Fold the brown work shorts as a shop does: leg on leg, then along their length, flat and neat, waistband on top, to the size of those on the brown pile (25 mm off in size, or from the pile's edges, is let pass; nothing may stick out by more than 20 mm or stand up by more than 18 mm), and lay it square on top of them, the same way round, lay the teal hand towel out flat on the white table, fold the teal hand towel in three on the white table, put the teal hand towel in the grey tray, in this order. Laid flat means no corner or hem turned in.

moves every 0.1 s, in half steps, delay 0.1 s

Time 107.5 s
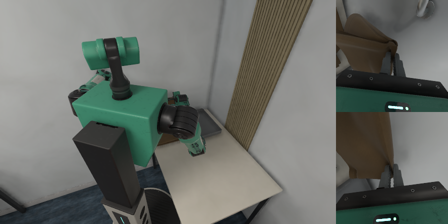C537 R507689549475547585484412544007e538695416 L457689530495546589484412545008e382622512

hold
hold
hold
hold
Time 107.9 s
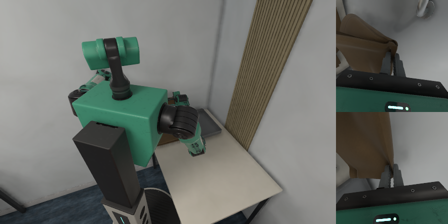C537 R507689549475547585484412544007e538695416 L457689530495546589484412545008e382622512

hold
hold
hold
hold
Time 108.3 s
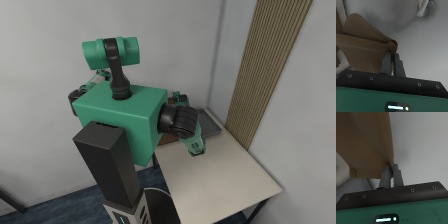C537 R507689549475547585484412544007e538695416 L457689530495546589484412545008e382622512

hold
hold
hold
hold
